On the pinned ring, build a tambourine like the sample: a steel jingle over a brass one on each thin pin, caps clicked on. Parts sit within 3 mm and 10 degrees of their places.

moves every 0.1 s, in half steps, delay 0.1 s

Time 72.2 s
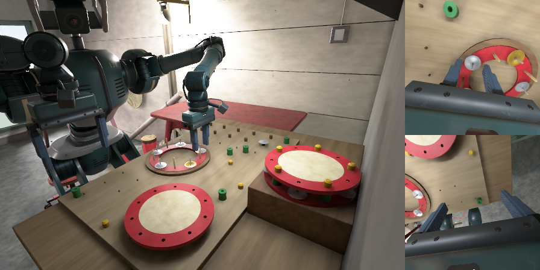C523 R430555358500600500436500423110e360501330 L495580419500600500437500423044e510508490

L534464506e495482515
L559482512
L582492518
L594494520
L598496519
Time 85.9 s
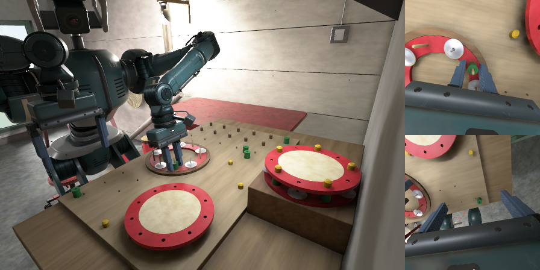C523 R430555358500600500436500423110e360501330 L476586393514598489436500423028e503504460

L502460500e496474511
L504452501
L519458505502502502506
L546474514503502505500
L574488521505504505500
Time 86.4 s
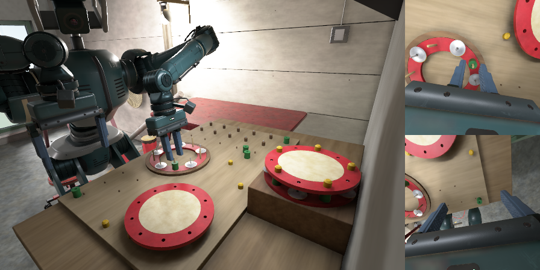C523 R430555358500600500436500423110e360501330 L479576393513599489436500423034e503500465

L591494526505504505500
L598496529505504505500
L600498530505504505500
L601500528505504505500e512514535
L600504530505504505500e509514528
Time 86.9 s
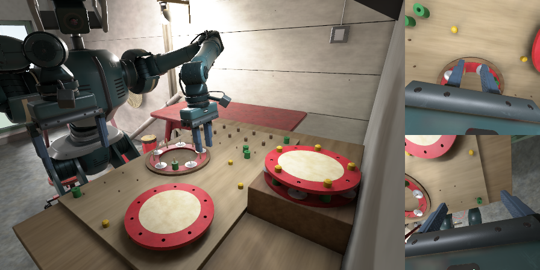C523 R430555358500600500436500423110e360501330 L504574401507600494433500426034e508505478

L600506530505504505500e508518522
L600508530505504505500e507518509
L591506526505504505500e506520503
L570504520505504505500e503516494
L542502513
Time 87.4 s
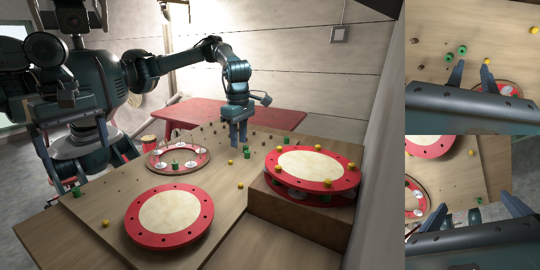C523 R430555358500600500436500423110e360501330 L529576408501600498431499428034e510509480

L517502505502502500500
hold
hold
hold
L498520500
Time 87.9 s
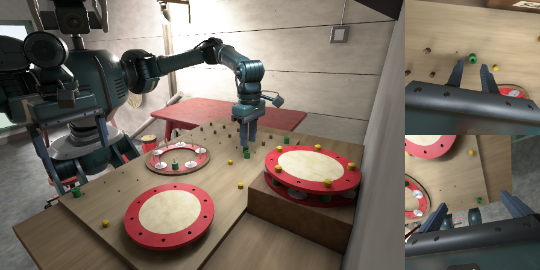C523 R430555358500600500436500423110e360501330 L533576409500600500430500429034e510510480

L498540500
L500552500
L500548500
L500534500
L500520500
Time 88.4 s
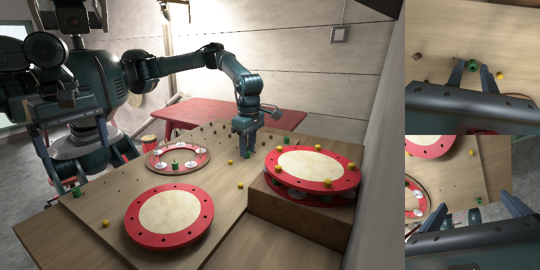C523 R430555358500600500436500423110e360501330 L533587409500600500430500429034e511515479

hold
hold
L500500500500500500476
hold
hold
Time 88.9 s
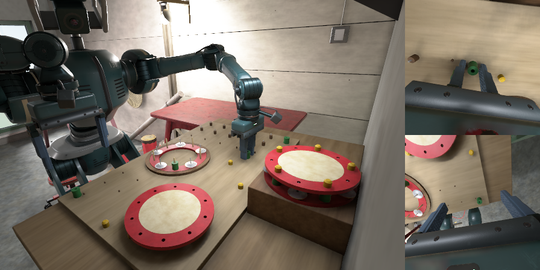C523 R430555358500600500436500423110e360501330 L533588409500600500430500429020e511515479

hold
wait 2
L500496500
L500484500
L498466500
L496444499
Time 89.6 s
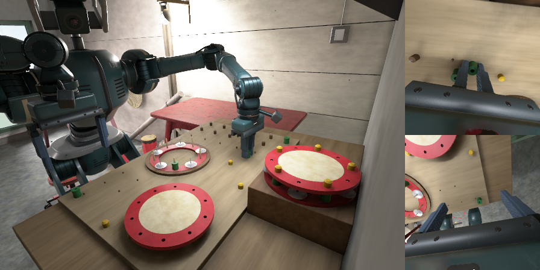C523 R430555358500600500436500423110e360501330 L533585409500600500430500429018e511514479

L490432498
L466448498
L436472495
L412488493e495474505
L398494492
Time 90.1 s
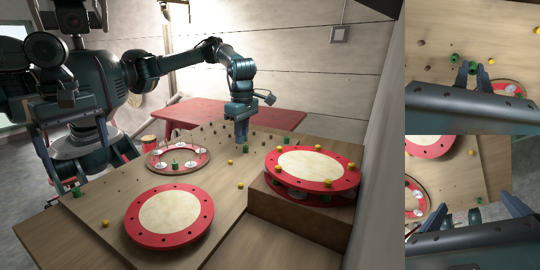C523 R430555358500600500436500423110e360501330 L523574408500600500430500429018e510507482

L392502493
L394506494
L414508493
L438506495
L468504498502500502500
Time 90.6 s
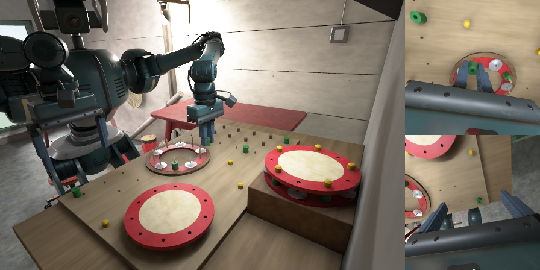C523 R430555358500600500436500423110e360501330 L498575407501600500430500429018e508504479

hold
L500500500
hold
L500502500
L500504500
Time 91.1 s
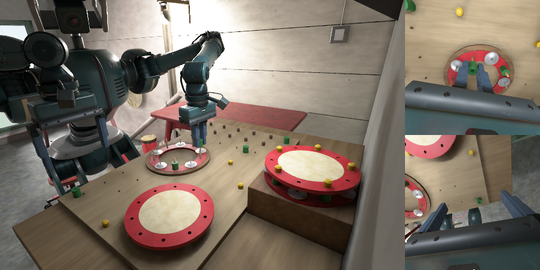C523 R430555358500600500436500423110e360501330 L495575407500600500430500429018e508504478

L500508500
L500514500
L500520500
L500534500e501508494
L500548500
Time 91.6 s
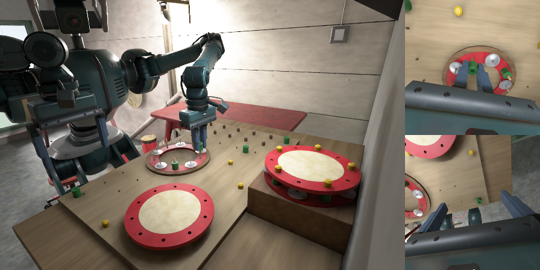C523 R430555358500600500436500423110e360501330 L495580407500600501430500429018e509506477

L500542498498500500500
L500526500
L500510500
L500504500
hold
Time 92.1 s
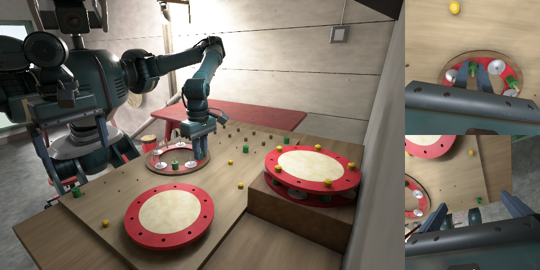C523 R430555358500600500436500423110e360501330 L495586407500600500430500429018e509509477

hold
L500500500500500500510
hold
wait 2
L500492500
L500476500
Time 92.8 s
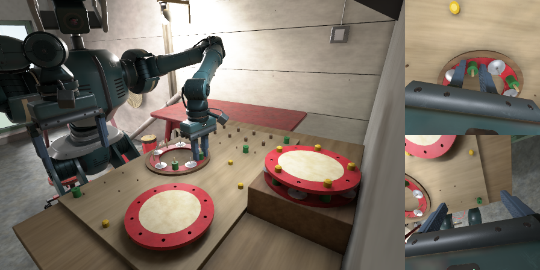C523 R430555358500600500436500423110e360501330 L495586407500600500430500429028e509508477

L502460500
L504450501
L521456508500500500506
L552470517
L579486526
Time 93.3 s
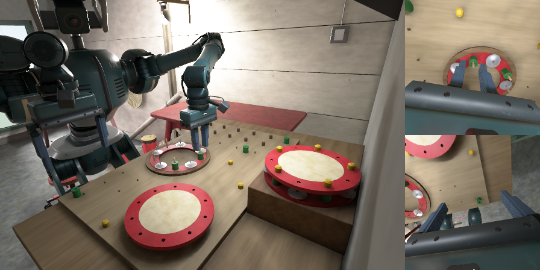C523 R430555358500600500436500423110e360501330 L498576408500600499430500429034e509505481

L598494531e506508536
L608500535e505508531
L612504536
L598508533
L577508525
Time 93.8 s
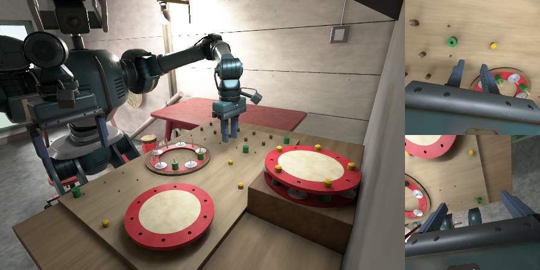C523 R430555358500600500436500423110e360501330 L525575416499600500430499429034e511508489

L548506514
L521504506
hold
hold
hold
hold
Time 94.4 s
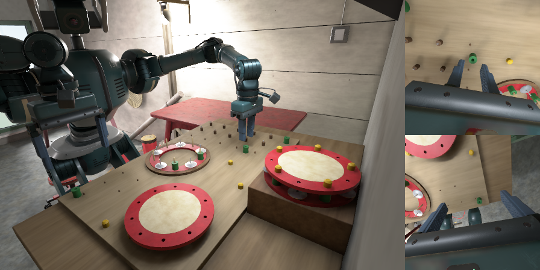C523 R430555358500600500436500423110e360501330 L533576419500600500430500429034e511510490

L500520500
L498540500
L498552500
L500548500
L502534500
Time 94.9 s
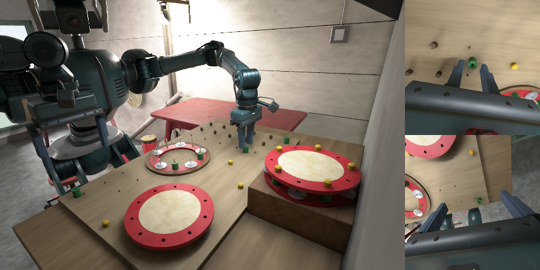C523 R430555358500600500436500423110e360501330 L533586419500600500430500429034e512514489

L500518500
L498508500
hold
hold
L502498500500498500476
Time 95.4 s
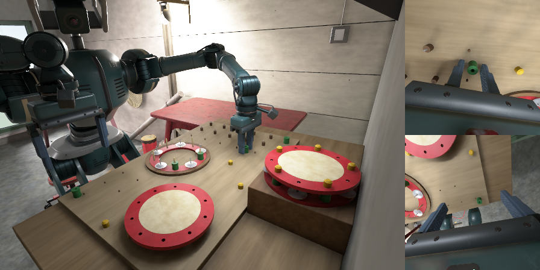C523 R430555358500600500436500423110e360501330 L533588419500600500430500429034e512515489

hold
L500500500
hold
hold
hold
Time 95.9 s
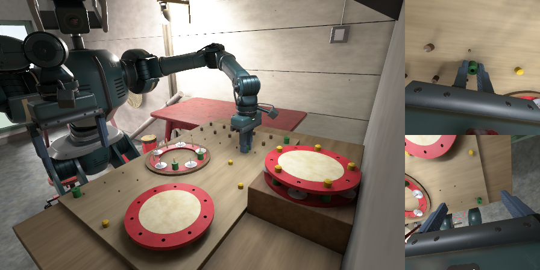C523 R430555358500600500436500423110e360501330 L533588419500600500430500428019e512515489

L500498500
L500484500
L496466499e496476501
L479454503e494468509
L456450507e495470519
L427460512
